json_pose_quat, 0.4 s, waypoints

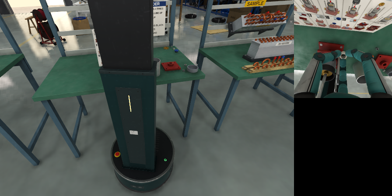R 450 168 956, -1 -5 -100, -3 -100 5, 16, tips 0 -15 152, 14 8 152, -15 8 152. Base. Camera -685 -167 1328, 78 13 -62, 14 -99 -3
{"arm": {"position": [0.450, 0.168, 0.956], "rotation": [0.024, 1.000, -0.013, -0.002], "gripper": 0.016, "thumb": [0.000, -0.015, 0.152], "index": [0.014, 0.008, 0.152], "middle": [-0.015, 0.008, 0.152]}, "base": [0.000, 0.000, 0.000]}

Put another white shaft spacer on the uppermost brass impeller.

{"arm": {"position": [0.337, 0.180, 1.055], "rotation": [-0.004, 0.992, -0.124, 0.008], "gripper": 0.001, "thumb": [0.000, -0.008, 0.149], "index": [0.006, 0.004, 0.148], "middle": [-0.007, 0.004, 0.148]}}
